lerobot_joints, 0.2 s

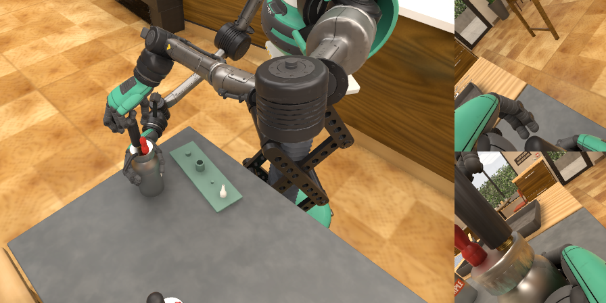R joints 26 -2 -42 57 103 -32 -15, 459 201 92, -29 92 -26, 95 30 1, 48, tips 16 13 123, 21 76 125, 5 78 124, -12 82 121, -26 86 108. L joints 102 55 -108 122 52 -73 87, 473 170 249, 0 -1 -100, -98 -21 0, 39, tips 15 -20 124, 24 -74 126, 6 -74 125, -10 -40 66, -21 -39 59. Torso joints 360. Base. Camera 355 781 794, -12 -66 -74, -98 18 1
{"right_j1.pos": 26.2, "right_j2.pos": -1.6, "right_j3.pos": -42.2, "right_j4.pos": 57.1, "right_j5.pos": 103.4, "right_j6.pos": -32.2, "right_j7.pos": -14.8, "right_grip.pos": 50, "right_thumb_x.pos": 15.5, "right_thumb_y.pos": 13.4, "right_thumb_z.pos": 123.2, "right_index_x.pos": 21.2, "right_index_y.pos": 75.8, "right_index_z.pos": 124.7, "right_middle_x.pos": 4.6, "right_middle_y.pos": 77.6, "right_middle_z.pos": 124.4, "right_ring_x.pos": -11.9, "right_ring_y.pos": 82.0, "right_ring_z.pos": 121.5, "right_little_x.pos": -26.4, "right_little_y.pos": 86.3, "right_little_z.pos": 108.2, "left_j1.pos": 101.7, "left_j2.pos": 55.5, "left_j3.pos": -107.9, "left_j4.pos": 121.5, "left_j5.pos": 52.1, "left_j6.pos": -72.7, "left_j7.pos": 86.9, "left_grip.pos": 41, "left_thumb_x.pos": 15.0, "left_thumb_y.pos": -19.8, "left_thumb_z.pos": 124.4, "left_index_x.pos": 24.2, "left_index_y.pos": -73.9, "left_index_z.pos": 125.5, "left_middle_x.pos": 6.4, "left_middle_y.pos": -73.5, "left_middle_z.pos": 125.1, "left_ring_x.pos": -9.7, "left_ring_y.pos": -40.2, "left_ring_z.pos": 66.1, "left_little_x.pos": -21.5, "left_little_y.pos": -38.8, "left_little_z.pos": 59.3, "t1.pos": 359.6, "forward.pos": 0.0, "left.pos": 0.0, "turn_left.pos": 0.0}

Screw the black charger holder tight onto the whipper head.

{"right_j1.pos": 26.4, "right_j2.pos": -1.8, "right_j3.pos": -42.2, "right_j4.pos": 56.5, "right_j5.pos": 103.4, "right_j6.pos": -32.3, "right_j7.pos": -14.8, "right_grip.pos": 35, "right_thumb_x.pos": 17.0, "right_thumb_y.pos": 54.4, "right_thumb_z.pos": 113.2, "right_index_x.pos": 20.3, "right_index_y.pos": 53.6, "right_index_z.pos": 120.3, "right_middle_x.pos": 4.6, "right_middle_y.pos": 63.5, "right_middle_z.pos": 119.8, "right_ring_x.pos": -12.2, "right_ring_y.pos": 74.9, "right_ring_z.pos": 120.4, "right_little_x.pos": -26.0, "right_little_y.pos": 84.0, "right_little_z.pos": 108.6, "left_j1.pos": 100.1, "left_j2.pos": 44.8, "left_j3.pos": -106.4, "left_j4.pos": 115.5, "left_j5.pos": 56.2, "left_j6.pos": -91.2, "left_j7.pos": 112.5, "left_grip.pos": 41, "left_thumb_x.pos": 15.0, "left_thumb_y.pos": -19.3, "left_thumb_z.pos": 124.4, "left_index_x.pos": 24.2, "left_index_y.pos": -74.3, "left_index_z.pos": 125.6, "left_middle_x.pos": 6.4, "left_middle_y.pos": -73.4, "left_middle_z.pos": 125.5, "left_ring_x.pos": -9.7, "left_ring_y.pos": -40.2, "left_ring_z.pos": 66.3, "left_little_x.pos": -20.9, "left_little_y.pos": -39.5, "left_little_z.pos": 58.5, "t1.pos": 360.9, "forward.pos": 0.0, "left.pos": 0.1, "turn_left.pos": 0.0}
